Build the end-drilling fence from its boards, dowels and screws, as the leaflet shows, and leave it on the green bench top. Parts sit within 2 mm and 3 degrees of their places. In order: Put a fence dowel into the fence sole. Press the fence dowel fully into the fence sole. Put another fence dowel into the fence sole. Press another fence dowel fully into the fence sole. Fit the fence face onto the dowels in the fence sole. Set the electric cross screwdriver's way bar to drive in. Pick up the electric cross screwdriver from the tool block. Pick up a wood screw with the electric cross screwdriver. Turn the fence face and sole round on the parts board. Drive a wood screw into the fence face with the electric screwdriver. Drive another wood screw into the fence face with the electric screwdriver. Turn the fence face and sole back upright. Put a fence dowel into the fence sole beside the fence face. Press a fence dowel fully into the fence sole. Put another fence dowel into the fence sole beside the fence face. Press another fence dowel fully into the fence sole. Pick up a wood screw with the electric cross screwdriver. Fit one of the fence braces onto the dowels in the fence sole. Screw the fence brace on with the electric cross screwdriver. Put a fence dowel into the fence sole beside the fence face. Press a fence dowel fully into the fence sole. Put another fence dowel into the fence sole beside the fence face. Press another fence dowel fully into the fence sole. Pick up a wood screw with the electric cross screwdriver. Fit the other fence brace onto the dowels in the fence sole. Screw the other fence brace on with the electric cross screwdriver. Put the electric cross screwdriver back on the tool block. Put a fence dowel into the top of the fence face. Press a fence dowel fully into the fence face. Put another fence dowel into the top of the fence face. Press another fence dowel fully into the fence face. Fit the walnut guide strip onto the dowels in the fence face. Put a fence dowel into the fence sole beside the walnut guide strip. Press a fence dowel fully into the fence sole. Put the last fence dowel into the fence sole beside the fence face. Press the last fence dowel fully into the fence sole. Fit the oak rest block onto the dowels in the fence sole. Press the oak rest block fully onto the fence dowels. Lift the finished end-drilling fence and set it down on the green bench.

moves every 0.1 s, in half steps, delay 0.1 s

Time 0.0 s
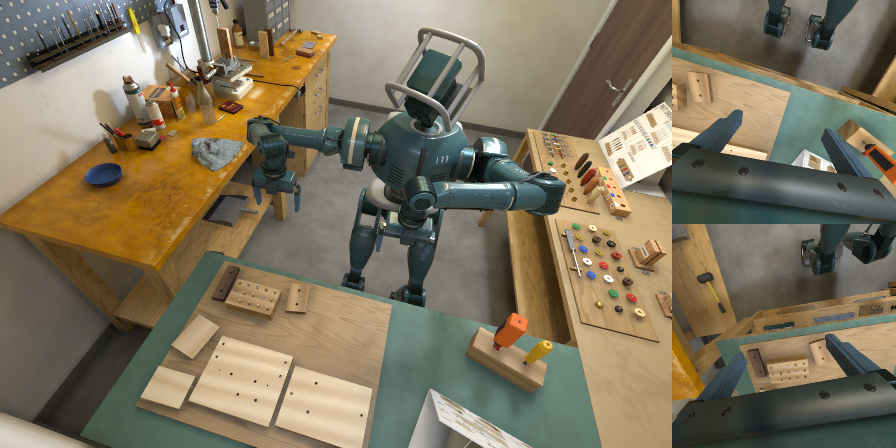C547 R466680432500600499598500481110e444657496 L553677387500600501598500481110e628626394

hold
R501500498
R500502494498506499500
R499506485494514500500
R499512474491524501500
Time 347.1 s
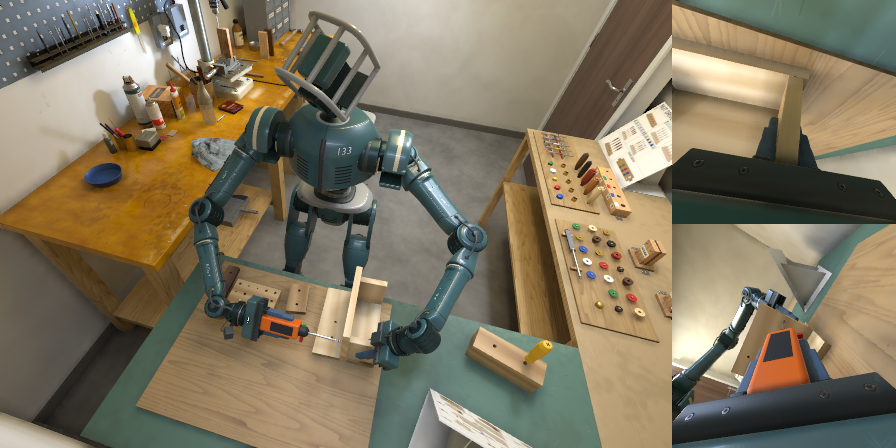C547 R481716349597499475485575436042e409692431 L528728339439578513480500402018e601673395

R546498496
R547498494
hold
hold
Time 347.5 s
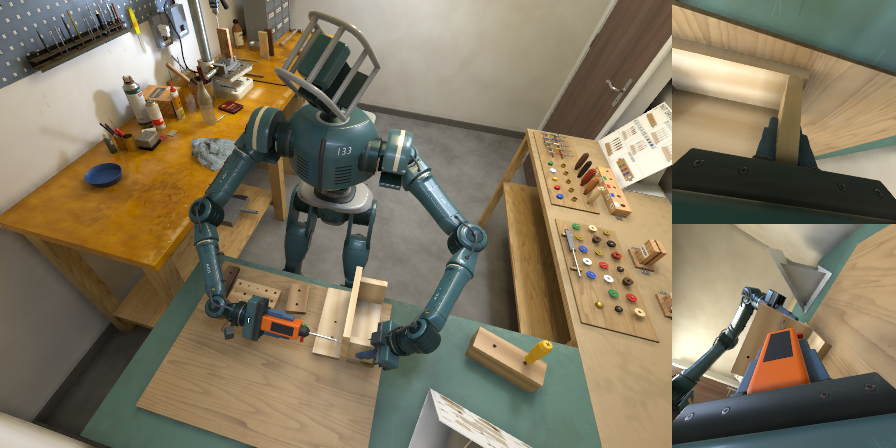C547 R482716349597499475485575436042e409692431 L528728339439578513480500402018e601673395

R546498496
R546498496
hold
R546498496
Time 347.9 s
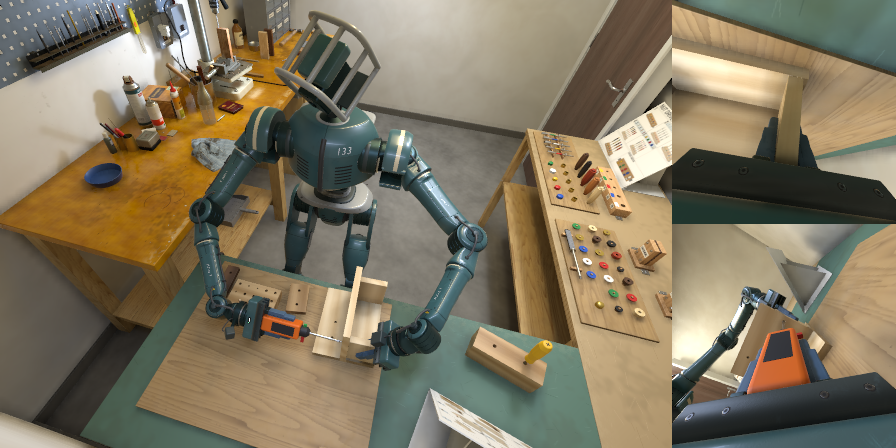C547 R482716349597499475484575436042e409692431 L528728339438578513480500402018e601673395

hold
hold
R544498495
hold
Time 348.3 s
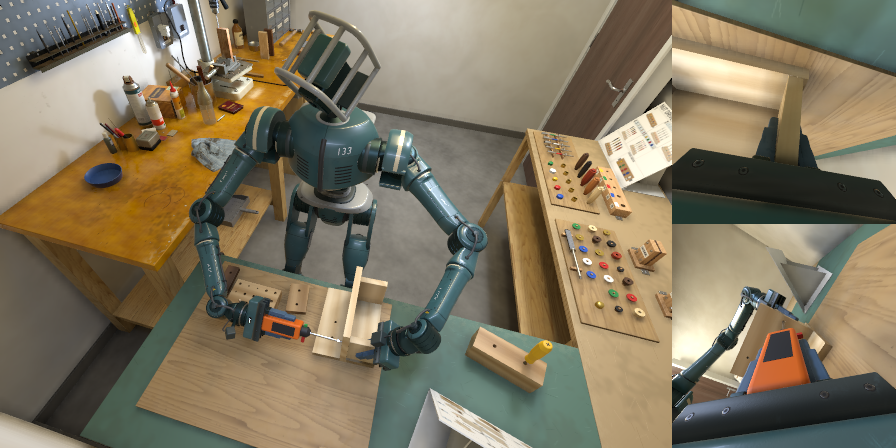C547 R483716349597499475484575436042e409692431 L528728339438578513480500402018e601673395

hold
hold
R544498495
R544498495
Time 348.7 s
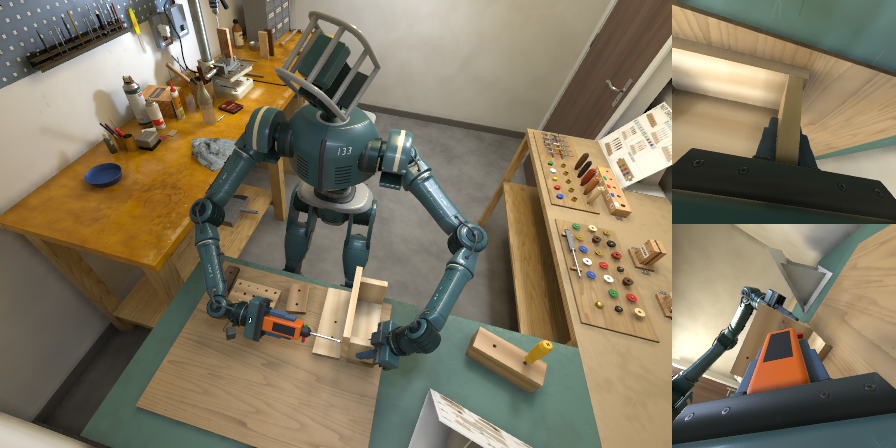C547 R483716349597499475484575436042e409692431 L528728339439578512480500402018e601672395

R547498494
hold
hold
hold
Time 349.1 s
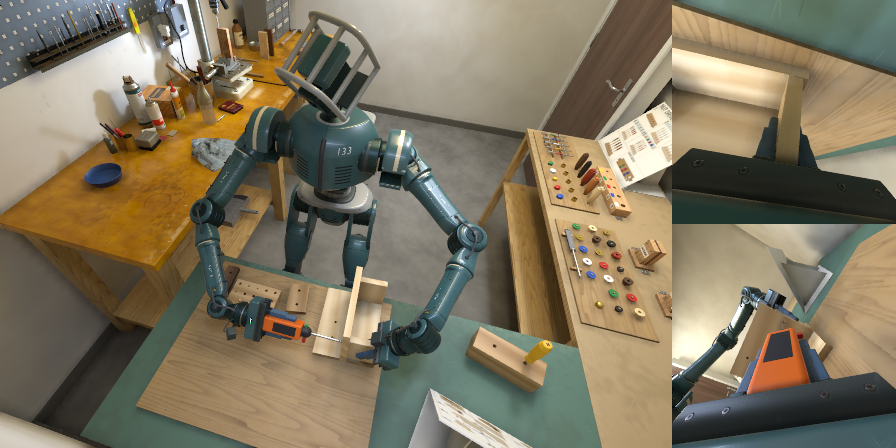C547 R483716349597499475484575436042e410692430 L528728339439578513480500402018e601673395

R546498496
hold
R547498494
hold
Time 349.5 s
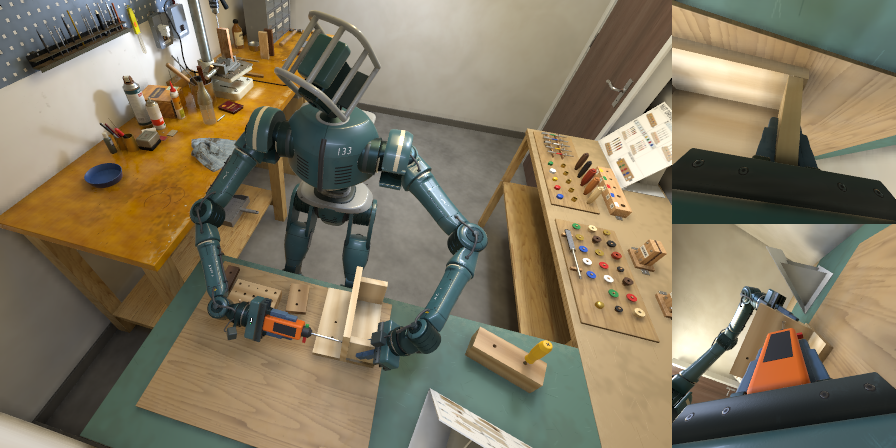C547 R484716349597499475484575436042e410693430 L528728339439578513480500402018e601673395

hold
R546498496
R546498496
R547498494
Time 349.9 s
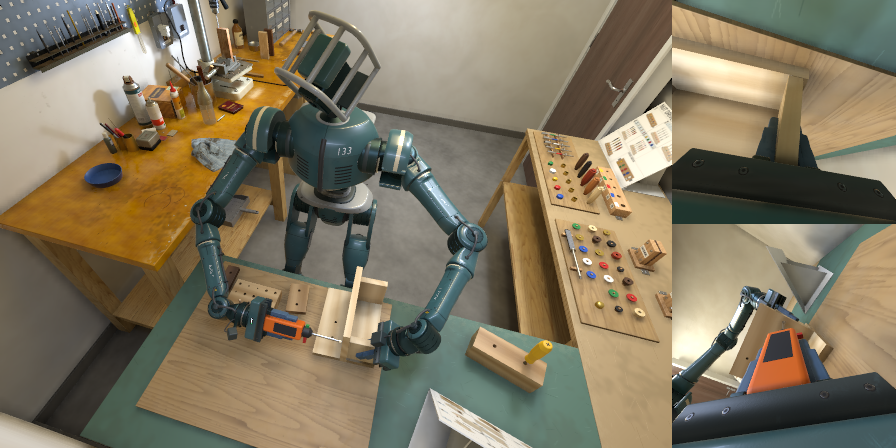C547 R484716349597499475484575436042e410693430 L528728339439578513480500402018e601673395

R547498494
hold
hold
R546498496
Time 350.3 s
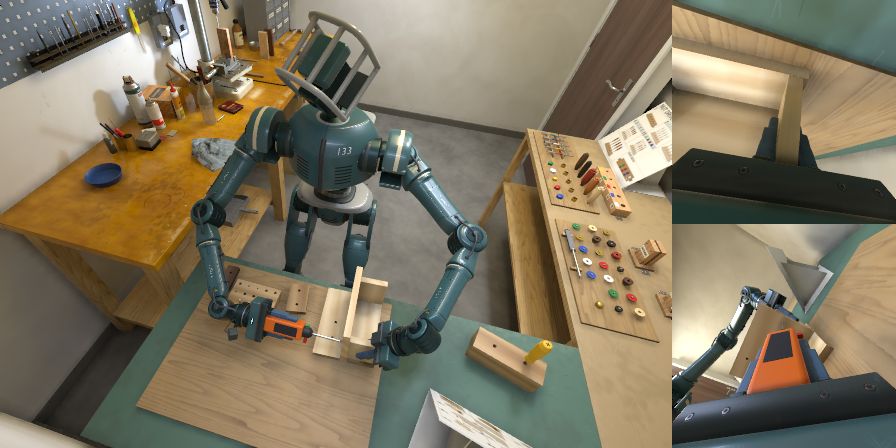C547 R484716349597499476484575436042e410693430 L528728339439578513480500402018e601673395

R547498494
R547498494
hold
R546498496
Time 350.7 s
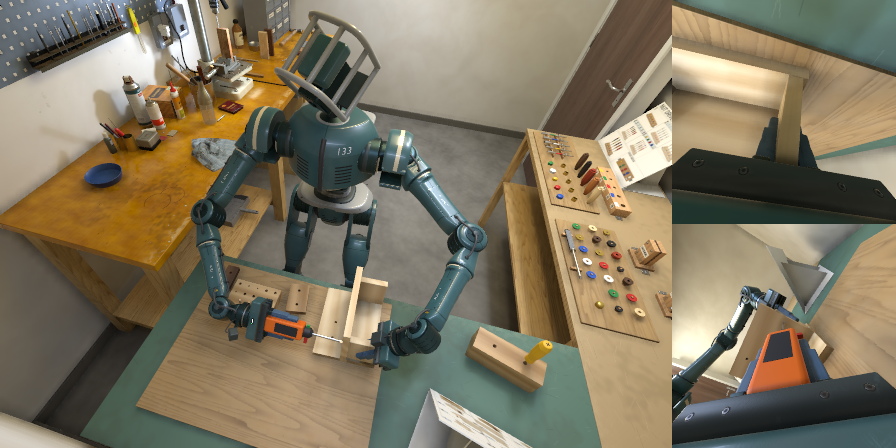C547 R485716348597499476484575435042e410693430 L528728339439578513480500402018e601672395

R547498494
hold
R547498494
hold
hold
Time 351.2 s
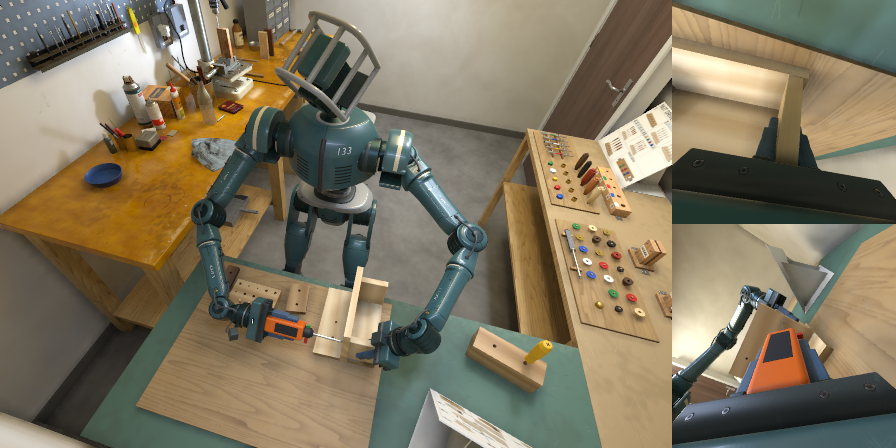C547 R485716348597499476484574435042e411693430 L528728339439578513480500402018e601672395

L473530513
R549498495
hold
R546498496
hold
R547498494
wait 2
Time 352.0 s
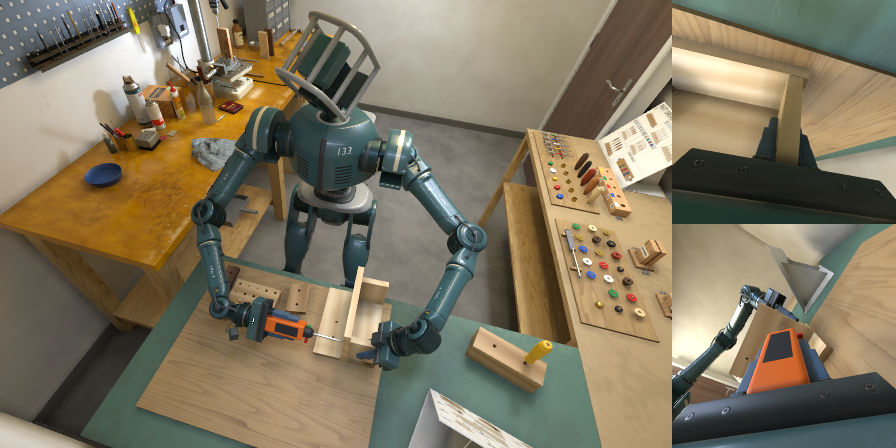C547 R485715348597499476484575435042e411693430 L529728339439578513479500402018e601672395

hold
R539498498 L472524513
R528498500 L472518513
R509496504 L473512513
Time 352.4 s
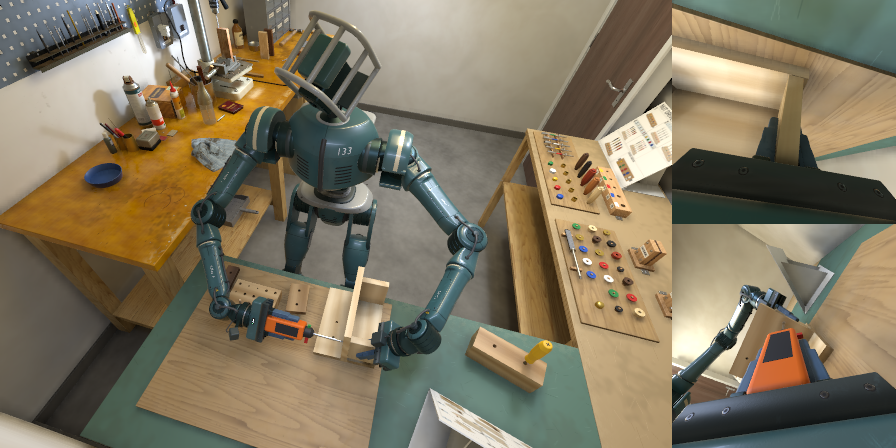C547 R485715349597499475484575435042e410693430 L529728339440579513479500402018e601672395

R491494507 L473508513
R474492512 L476506512
R466490511
R465490508
